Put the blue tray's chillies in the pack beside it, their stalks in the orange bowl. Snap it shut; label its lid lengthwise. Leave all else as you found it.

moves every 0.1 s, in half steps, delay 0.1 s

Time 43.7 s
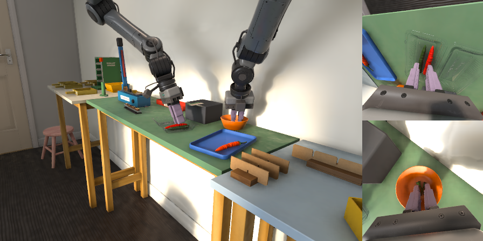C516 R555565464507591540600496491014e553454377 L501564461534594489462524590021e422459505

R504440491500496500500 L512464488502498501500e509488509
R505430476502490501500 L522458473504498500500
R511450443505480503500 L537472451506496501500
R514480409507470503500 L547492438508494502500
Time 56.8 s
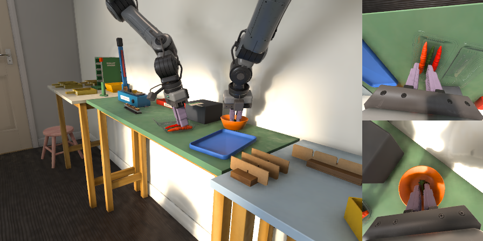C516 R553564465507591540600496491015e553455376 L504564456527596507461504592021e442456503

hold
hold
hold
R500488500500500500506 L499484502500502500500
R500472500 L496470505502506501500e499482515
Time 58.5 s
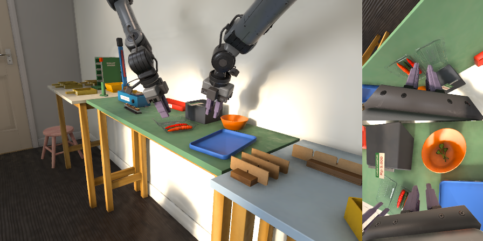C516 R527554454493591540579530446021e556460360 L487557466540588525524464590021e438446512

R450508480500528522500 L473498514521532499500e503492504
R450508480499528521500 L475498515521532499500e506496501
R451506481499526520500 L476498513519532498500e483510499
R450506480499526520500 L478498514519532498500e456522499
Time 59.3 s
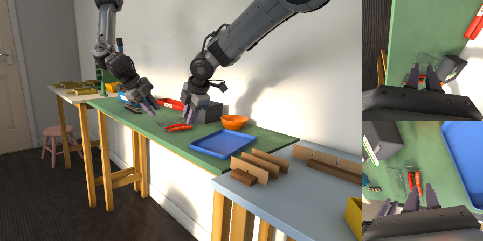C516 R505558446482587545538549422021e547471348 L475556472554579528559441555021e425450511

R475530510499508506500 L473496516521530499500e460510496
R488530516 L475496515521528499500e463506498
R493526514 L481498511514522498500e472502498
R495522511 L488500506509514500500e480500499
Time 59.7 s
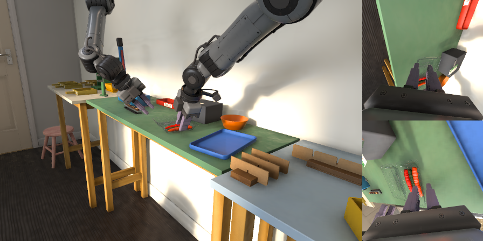C516 R502564448481587546534550420021e543474350 L470555475560576527567435534021e419451511

R497514505 L495500502504508500500
hold
hold
hold
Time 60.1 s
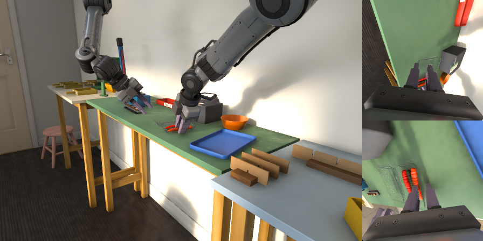C516 R501567449481587546534550420021e541475353 L469555475561575526569433529021e416451511

R500500500500500500486 L500500500500500500539
hold
hold
hold
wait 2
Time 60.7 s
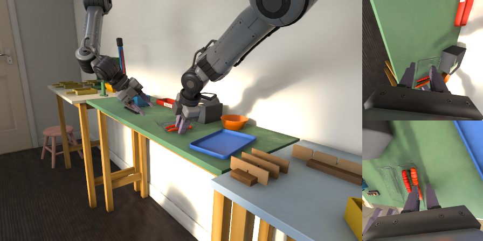C516 R501567449481587546534550420013e542475353 L469555475561575526569433529046e416451511

hold
R500500500
R500500500500500500497
hold
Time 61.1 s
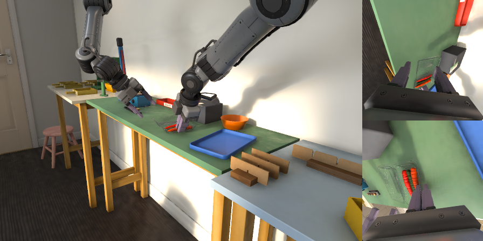C516 R501566449481587546534550420006e542475353 L469555475561575526569433529060e416451511

hold
hold
R500500500500500500506
R496500498 L502504501500498500500
R490502497499500502500 L504508502e494508495
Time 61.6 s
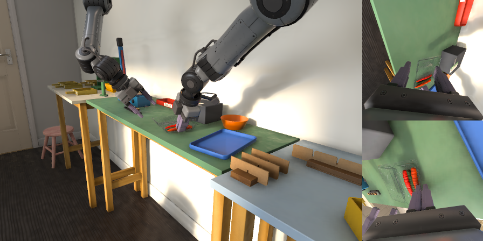C516 R501566449481587546534550421006e542475352 L469555475561575526569433529060e416451511

R488502497 L502508501500498500500e492508494
hold
R496502498 L500500500
hold
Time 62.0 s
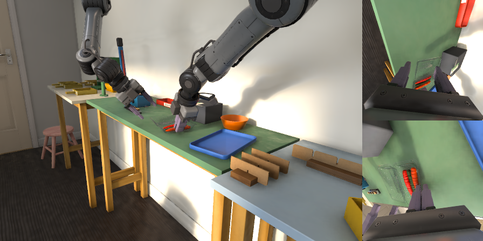C516 R499566449480586546534550421006e541475352 L470557476561575527568433530060e415452510

hold
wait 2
L505506503
L511512505e493506497
L515514505e489508495
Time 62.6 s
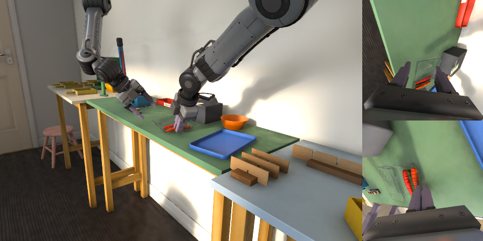C516 R499566449480586547534550421006e541475352 L471558476561574527568433530060e415453510

L514516507e494508495
L518516509501500498500e498508495
L518516509e498506495
L514510507e495502497
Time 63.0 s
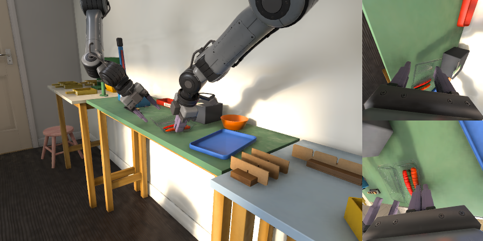C516 R499566449480586546534550421006e541475352 L474561477561574527568433530060e414454509

L513504506e494500499
L507502503e496500500
hold
hold
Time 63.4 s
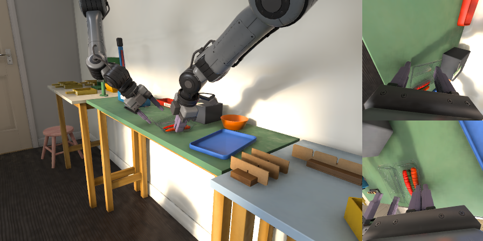C516 R499566449480586546534550421006e541475352 L477562479562574527568433530060e413455508

hold
L500486500e482492505
L500472500498502499500e468486507
L499462497e462482506
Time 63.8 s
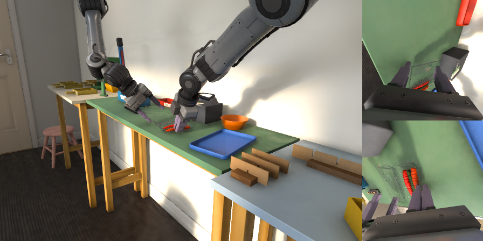C516 R499566449480586546534551421006e541475352 L477559479562574527568433530060e410453509

L503458493499500502500e463484504
L507460486e469492501
L508462484e475496497
L500466496e475488501
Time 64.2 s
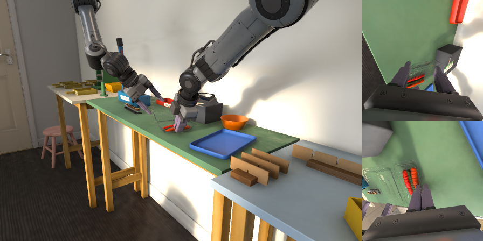C516 R499566449480586546534551421006e541476352 L478551477561575526569434530060e404451509

L494470513e478476509
L508478530498500504500
L533486538495500511500
L559492535493500514500
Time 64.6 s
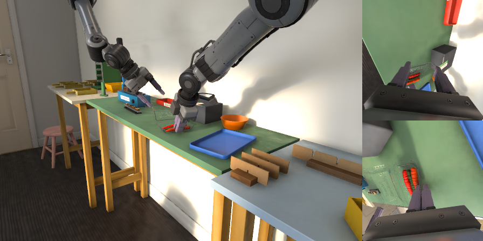C516 R499566449480586546534550421006e541475352 L479546481559576526570436531060e399446511

L569494522492500516500
L560490495494500513500
L543486470
L531486453e538514498
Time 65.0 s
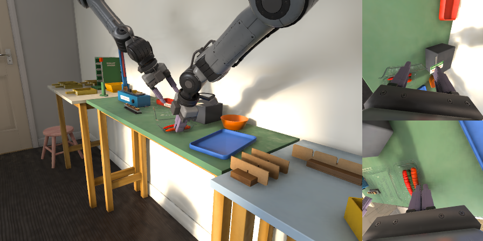C516 R499566449480586546534550421006e541475352 L493543483552583522576444533060e406443515

L529488449499502502500
L530496450497500505500
L530506450497500507500
L527512453497500507500
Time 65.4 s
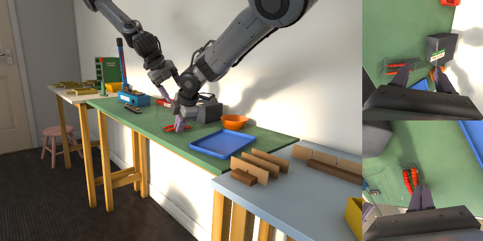C516 R499566449481586546533550420006e541475352 L498541472549585520578447534060e414446514

L523514462
L515510478501500503500
hold
hold
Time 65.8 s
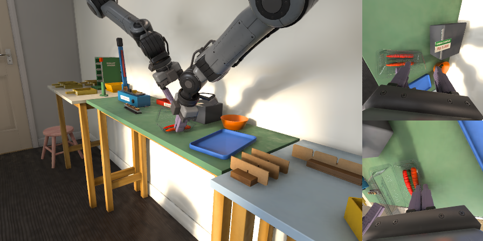C516 R499566449480586546534550420006e541475352 L502542465546587519580451534060e421452510

hold
R498502499497498501512
hold
L500502500
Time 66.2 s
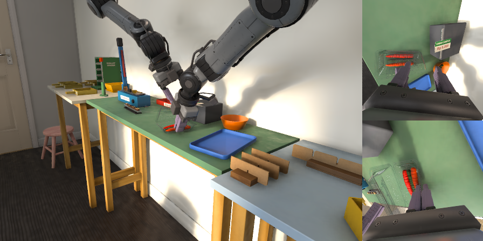C516 R499566449480587546534550420006e541475352 L502543465546587519580450534060e421452510

hold
R499498502500500500500
L500500500
R500500500
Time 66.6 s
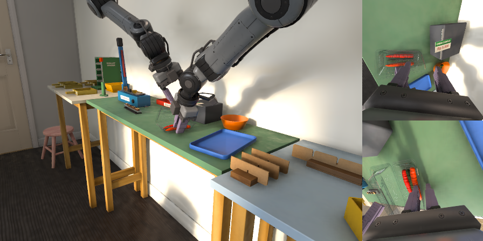C516 R499566449480587546534550420018e541475352 L502543465546587519580450534060e421452510

hold
hold
R503484493 L500498500
R512466484 L501498498500498500500
R533450467498500499500 L505506494498498504500
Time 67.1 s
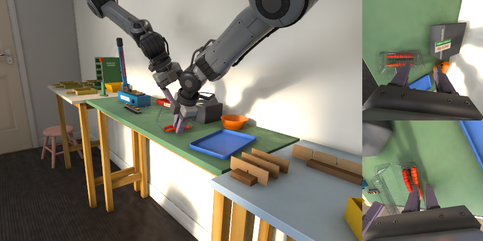C516 R499565448480587546534550420018e542475351 L502543465546587519580450534060e421452510

R549438457493498497500 L509514486497500505500
R557440454486498493500 L513522477497500507500
R554450461484500492500 L516528472497500507500
R536468475487500494500 L512534475
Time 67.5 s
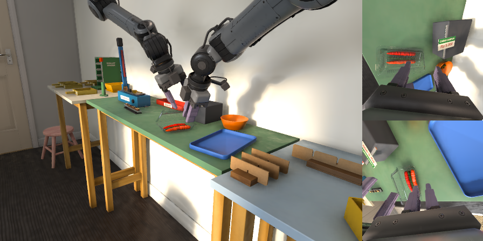C516 R510551439483590539536543417018e552467343 L505546461542589518582455536060e425458506

R517486488492500498500 L508534479e527514484
R504496497496500500500 L503528490
L504522497
R499500502 L500516500
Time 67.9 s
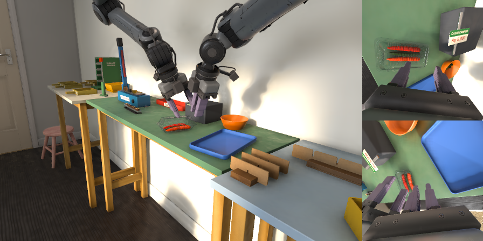C516 R514548436485593535537538415018e554466344 L506553458541590518582456536060e429460504

L498512499
L497512501
hold
hold
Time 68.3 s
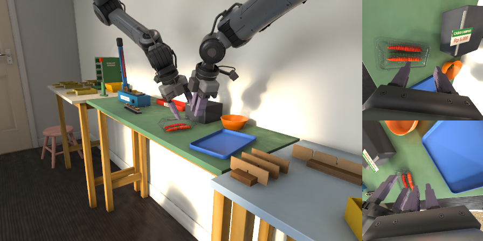C516 R514548437485593535537538415018e554466344 L506554457541590517582456536060e429460504

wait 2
R498500499
hold
R497500496
R499500497
hold
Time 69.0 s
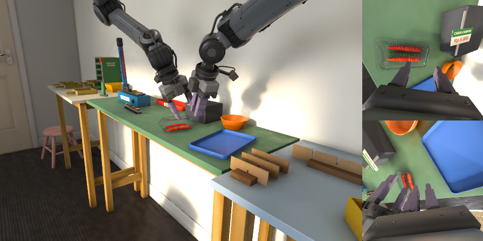C516 R514548436485593535537538415018e554466344 L506554458541590517582456536060e429460504

R500500500500500500482 L498508499502500501469
R498500499 L498496499
L499480502502498496500
L500472513505496485500
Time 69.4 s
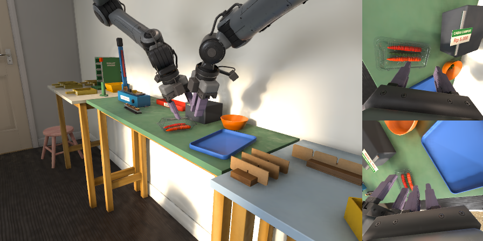C516 R514548436485593535537538415018e554466344 L506554457540590518583457536060e429461503

L500472527510492474500
L498484532514490471500
L496496531513490473500
L500500533514490471500
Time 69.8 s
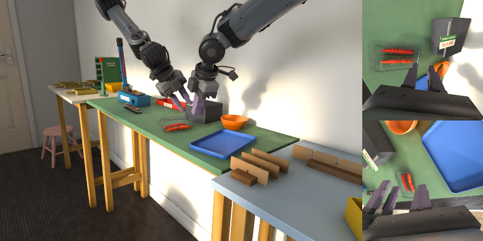C516 R513548436485593535537538415000e554466344 L506549462552581526573442537029e431455508

L499500535515490469500e552516474
L496500536516488468500e523544460
L493500534516488468500e495562451
L493500532516488468500e478564449
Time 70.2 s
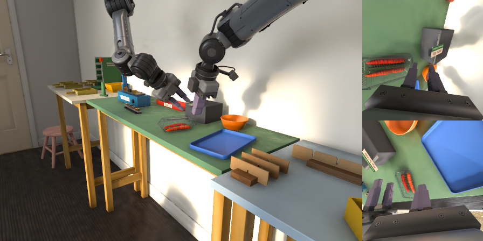C516 R514548436485593535537538415000e554466344 L505549471568562540552421533029e439461501

L495500533515488469500e466560451
L495500524512490475500e460550459
L494500517510494485500e457536469
L495500511506496492500e467520482
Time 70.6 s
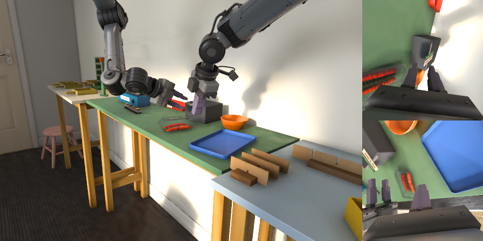C516 R514548436485593534537538415000e554466344 L504548476575543550533410528029e431471492

hold
hold
L502500501
hold
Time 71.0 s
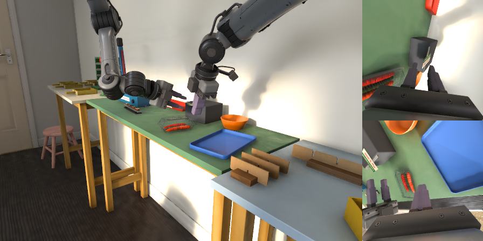C516 R514548436485593535537538415000e553466344 L504548478576540552531409527029e429472491

L504502502
L510504507
L520508514e495500502
L530510521e488502501
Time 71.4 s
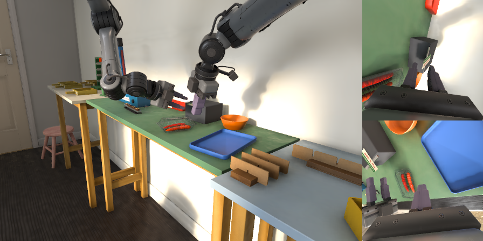C516 R514548436485593535537538415000e553466344 L506549479576540552530409527029e430472491

L532508522e488502501
L526504519e493500501
L518502513e496498503
L510500507e497498501
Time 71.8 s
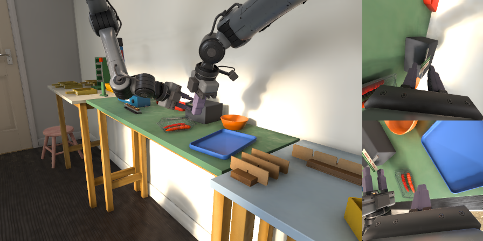C516 R514548436485593535537538415000e554466344 L512550483575540552531409527029e428473491

Le497500501
hold
hold
L500500500500500500472
hold
